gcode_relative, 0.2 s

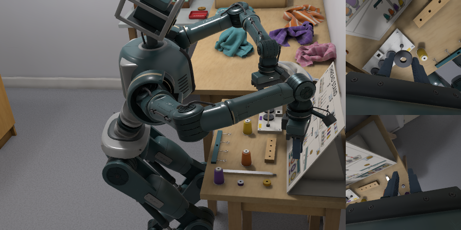R 478 -419 203, 1 0 -100, -33 -94 -1, 22. L 431 4 129, 0 0 -100, -91 -42 0, 41. Base. Camera 290 -1539 1021, -12 85 -52, 99 8 -9

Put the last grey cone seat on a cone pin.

T2 G91 G1 X2.2 Y4.5 Z-11.3 A-0.1 B0.0 C1.6 S34.8
